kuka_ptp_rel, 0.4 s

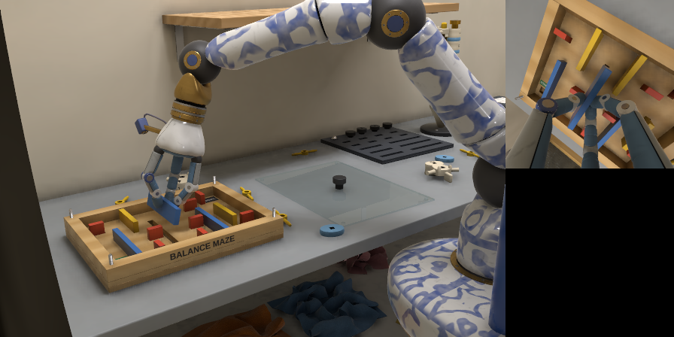R joints -59 32 -13 77 22 58 128, 401 482 76, 2 32 -95, 1 -95 -32, 4, tips 0 -15 146, 6 5 144, -5 5 145. Torso joints 374. Base. Camera -450 831 433, 81 -50 -32, -54 -84 -3

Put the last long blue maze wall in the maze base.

PTP_REL {A1 -0.15, A2 0.25, A3 0.01, A4 -0.32, A5 -0.01, A6 0.03, A7 0.22}
GRIP(0.0)
SET_middle({middle_x -0.6, middle_y -1.2, middle_z -1.0})
